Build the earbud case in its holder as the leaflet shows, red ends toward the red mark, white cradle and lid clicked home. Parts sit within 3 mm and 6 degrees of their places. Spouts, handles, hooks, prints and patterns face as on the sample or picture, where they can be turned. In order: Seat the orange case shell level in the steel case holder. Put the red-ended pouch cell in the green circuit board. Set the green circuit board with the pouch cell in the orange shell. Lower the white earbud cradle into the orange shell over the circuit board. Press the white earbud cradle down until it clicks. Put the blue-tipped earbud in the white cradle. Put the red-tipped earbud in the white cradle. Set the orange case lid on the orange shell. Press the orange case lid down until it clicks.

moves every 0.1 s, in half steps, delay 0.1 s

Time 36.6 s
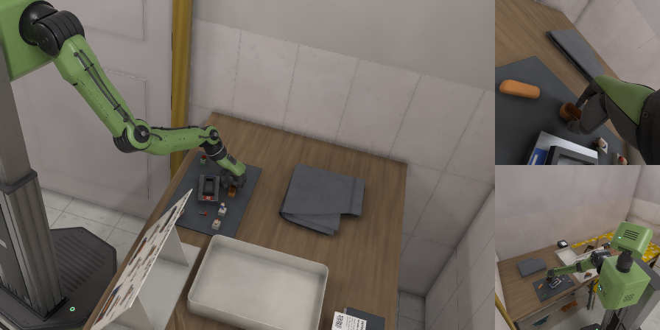C543 R519821570501599485599497486021t515522625i515571625m507544574r490540566e440746537

Rt500505500i500495500
Rt500506500
Rt499506500i500494500
Rt499505500i500494500
Rt500505500i501494500
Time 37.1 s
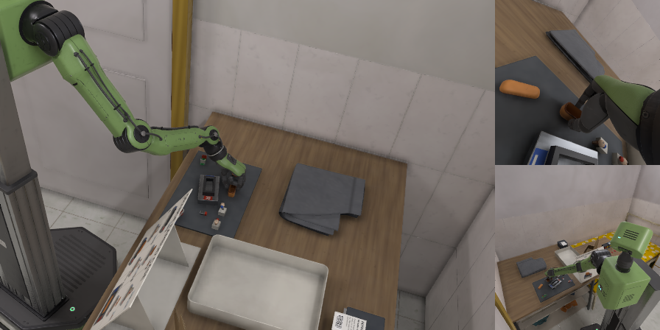C543 R519821570501599485599497486012t515528625i515566626m507544574r490540566e440746537

Rt500501499i500498499
Rt501505498i501495498m499500499r500500498
R500500500t501506498i501494498m500500497r500500497
Rr500500497
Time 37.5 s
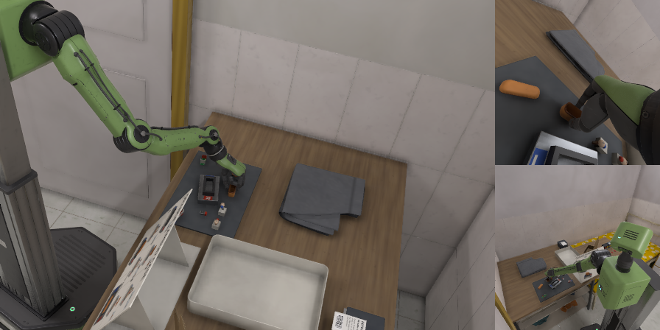C543 R519821570501599485599497486010t515529624i515564625m506544574r490540565e440746537

Rm500500497r500500497
Rm500500497r500500497
Rm500500497r500500497
hold
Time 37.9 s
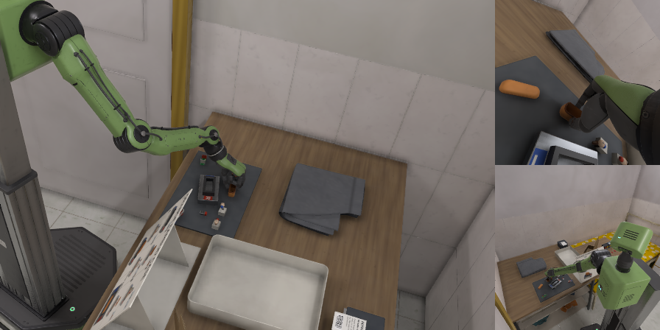C543 R519821570501599485599497486010t515529624i516564625m507544569r490540561e440746537

R500498500m500500497r500501498
R500488500e500490500
R500474500e500472500
R500458500e500460498
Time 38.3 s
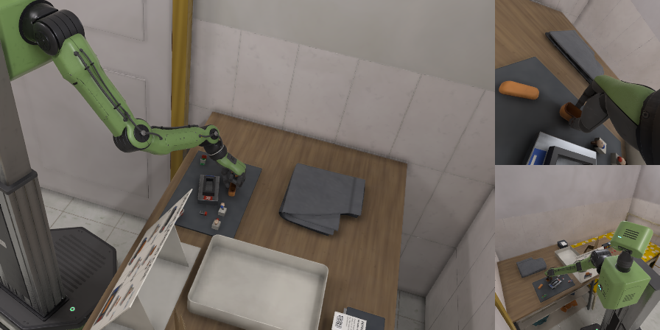C543 R519818570501599485599497486010t515529624i516564625m507544566r490541559e440744537

R498452500e500456498
R498456500e500456500
R500468500e499464504
Re499480504
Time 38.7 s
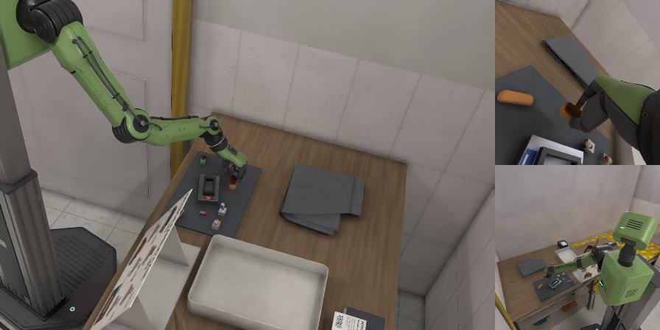C543 R519809570501599485599497486010t515529624i516564625m507544566r490541559e440735537

R500498500
hold
hold
hold
R478496499500496500500
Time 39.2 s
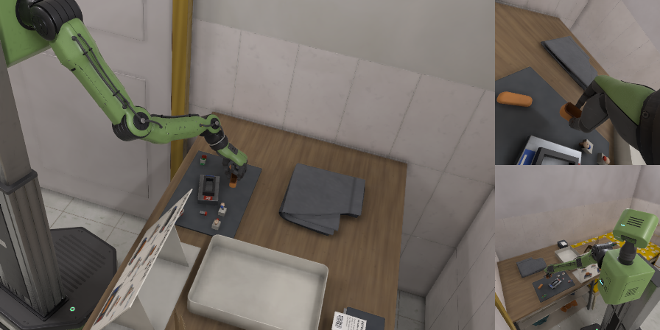C543 R519809570501599485599497486010t515529624i516564625m507544566r490541559e440735537

R455492499498492500500
R438490495498488500500
R432490493500488500500
R436494494500488502500
